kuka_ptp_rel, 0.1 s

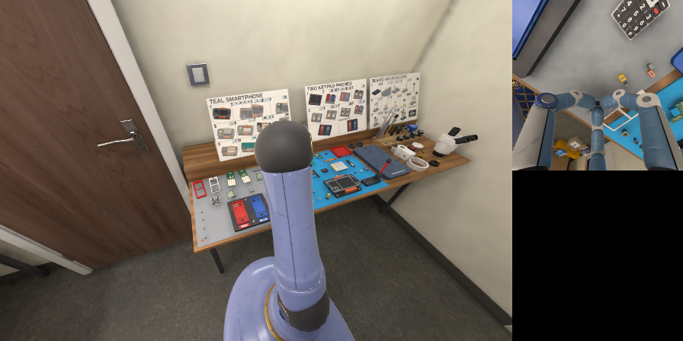R joints -12 23 -44 120 22 45 29, 401 -166 19, -1 -1 -100, 26 -97 0, 8, tips 0 -13 132, 11 6 132, -10 6 132. Torso joints 381. Base. Camera 18 124 647, 69 -23 -69, -32 -95 0

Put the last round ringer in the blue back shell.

GRIP(0.0)
